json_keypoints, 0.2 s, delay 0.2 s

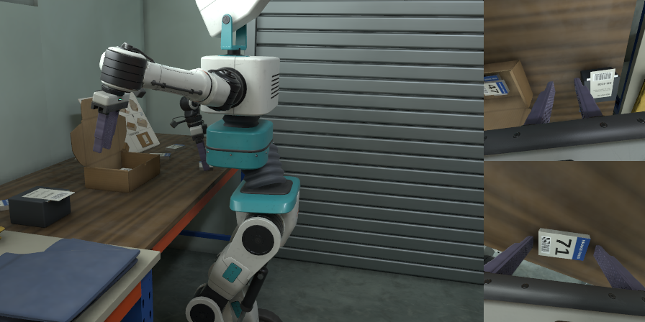R 252 -300 19, -24 -9 -97, 31 -95 0, 124. L 403 249 197, 26 -1 -97, 0 100 0, 40. Base. Camera -255 1376 483, 20 -95 -25, -98 -21 3
{"right": {"points": [281.1, -289.4, 134.5, 229.3, -231.4, 18.2, 274.4, -367.9, 18.8]}, "left": {"points": [371.6, 249.6, 312.5, 402.8, 278.9, 196.4, 402.7, 219.1, 196.7]}, "base": [0.0, 0.0, 0.000]}

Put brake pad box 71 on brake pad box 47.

{"right": {"points": [280.8, -289.6, 133.2, 234.3, -246.5, 17.0, 269.3, -352.6, 17.4]}, "left": {"points": [371.6, 249.4, 312.3, 402.8, 278.7, 196.3, 402.7, 218.8, 196.6]}}
